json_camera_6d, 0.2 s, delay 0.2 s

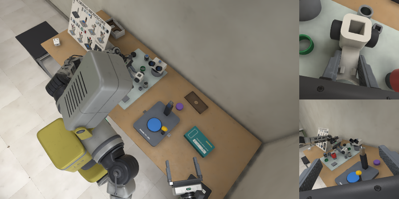R 135 265 784, -13 -87 48, 99 -8 12, 110. L -116 -181 1332, 55 65 53, -52 76 -40, 32. Base. Camera 1170, 7 -43 -90
{"right": {"position": [0.135, 0.265, 0.784], "rotation": [0.069, -0.489, -0.870, 0.989, -0.080, 0.123], "gripper": 0.110}, "left": {"position": [-0.116, -0.181, 1.332], "rotation": [0.659, 0.055, -0.750, -0.517, 0.758, -0.398], "gripper": 0.032}, "base": [0.000, 0.000, 0.000]}

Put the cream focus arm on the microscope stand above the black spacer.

{"right": {"position": [0.135, 0.265, 0.784], "rotation": [0.069, -0.489, -0.870, 0.989, -0.080, 0.123], "gripper": 0.110}, "left": {"position": [-0.114, -0.194, 1.306], "rotation": [0.655, 0.051, -0.754, -0.516, 0.759, -0.397], "gripper": 0.021}, "base": [0.000, 0.000, 0.000]}
